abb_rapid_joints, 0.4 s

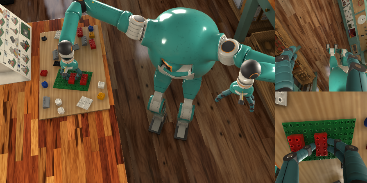R joints -44 85 70 117 94 -86 94, 311 -529 838, 1 -5 -100, 16 -99 5, 27, tips 0 -22 144, 12 22 146, -12 22 146. L joints 105 95 -33 121 -58 115 -27, 370 297 1033, 1 0 -100, 0 -100 0, 126, tips 0 75 145, 12 -74 147, -12 -74 147. Torso joints 347. Base. Camera 1152 112 2158, -53 -17 -83, -29 96 -1
T_ROB_R: MoveAbsJ [-44.2,84.7,70.1,116.8,94.3,-85.7,94.0], vmax, fine, tool0;
T_ROB_R: g_MoveTo 26.8;
T_ROB_R: Set_thumb [0.0,-21.7,144.1];
T_ROB_R: Set_index [11.5,22.2,146.0];
T_ROB_R: Set_middle [-11.5,22.2,145.9];
T_ROB_L: MoveAbsJ [105.2,94.6,-32.7,120.7,-58.2,115.3,-27.0], vmax, fine, tool0;
T_ROB_L: g_MoveTo 126.1;
T_ROB_L: Set_thumb [0.0,75.1,145.4];
T_ROB_L: Set_index [11.5,-74.0,146.6];
T_ROB_L: Set_middle [-11.5,-74.0,146.6];
Set_torso [347.4];
Set_base [0.0,0.0,0.0];

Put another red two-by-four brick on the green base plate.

T_ROB_R: MoveAbsJ [-44.2,84.8,69.9,116.8,94.2,-85.5,94.1], vmax, fine, tool0;
T_ROB_R: g_MoveTo 34.6;
T_ROB_R: Set_thumb [0.0,-25.2,143.9];
T_ROB_R: Set_index [11.5,25.5,146.0];
T_ROB_R: Set_middle [-11.5,25.5,145.9];
Set_base [0.1,0.1,0.0];
